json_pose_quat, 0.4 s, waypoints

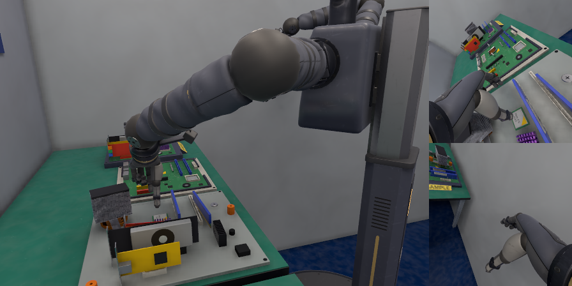R 460 -353 292, 0 0 -100, 100 0 0, 96, tips 15 -12 123, 21 106 124, 4 106 125, -13 107 122, -28 104 102. L 352 460 46, 0 0 -100, -79 61 0, 71, tips 15 -4 126, 24 -88 125, 6 -91 125, -10 -40 66, -21 -39 60. Base. Camera -202 921 388, 59 -76 -29, -80 -60 -3
{"right": {"position": [0.460, -0.353, 0.292], "rotation": [0.001, -0.707, -0.707, 0.000], "gripper": 0.096, "thumb": [0.015, -0.012, 0.123], "index": [0.021, 0.106, 0.124], "middle": [0.004, 0.106, 0.125], "ring": [-0.013, 0.107, 0.122], "little": [-0.028, 0.104, 0.102]}, "left": {"position": [0.352, 0.460, 0.046], "rotation": [0.001, 0.440, -0.898, 0.002], "gripper": 0.071, "thumb": [0.015, -0.004, 0.126], "index": [0.024, -0.088, 0.125], "middle": [0.006, -0.091, 0.125], "ring": [-0.010, -0.040, 0.066], "little": [-0.021, -0.039, 0.060]}, "base": [0.000, 0.000, 0.000]}

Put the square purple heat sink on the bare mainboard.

{"right": {"position": [0.461, -0.353, 0.293], "rotation": [0.000, -0.707, -0.707, -0.001]}, "left": {"position": [0.334, 0.471, 0.052], "rotation": [0.001, 0.430, -0.903, 0.002], "gripper": 0.057, "thumb": [0.015, -0.008, 0.124], "index": [0.023, -0.080, 0.125], "middle": [0.007, -0.083, 0.125], "ring": [-0.010, -0.041, 0.066], "little": [-0.021, -0.039, 0.059]}}
